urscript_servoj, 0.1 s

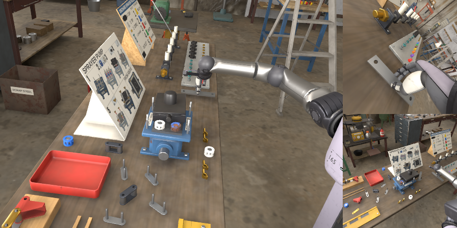R joints 157 92 25 73 -129 -91 90, 348 -654 33, 0 0 -100, -31 -95 0, 13, tips 13 27 104, 19 52 105, 6 52 105, -8 36 47. Torso joints 698. Base. Camera 805 552 677, -23 -82 -52, -97 22 8
servoj([2.7388, 1.5976, 0.4342, 1.2721, -2.2519, -1.5858, 1.5625])
rq_move(213)
set_thumb([0.013, 0.027, 0.104])
set_index([0.019, 0.052, 0.105])
set_middle([0.006, 0.052, 0.105])
set_ring([-0.008, 0.036, 0.047])
set_torso([0.698])
set_base([0.000, 0.000, 0.0000])

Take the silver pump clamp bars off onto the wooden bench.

servoj([2.7245, 1.5963, 0.4176, 1.2712, -2.2416, -1.5626, 1.5801])
rq_move(255)
set_thumb([0.016, 0.042, 0.098])
set_index([0.019, 0.047, 0.103])
set_middle([0.005, 0.045, 0.102])
